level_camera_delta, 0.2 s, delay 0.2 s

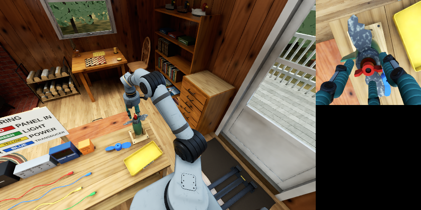R -163 673 599, 0 100 0, 80 0 -60, 54. Camera 926, 0 69 73, 100 0 0

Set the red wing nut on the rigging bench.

R501500500500545500501
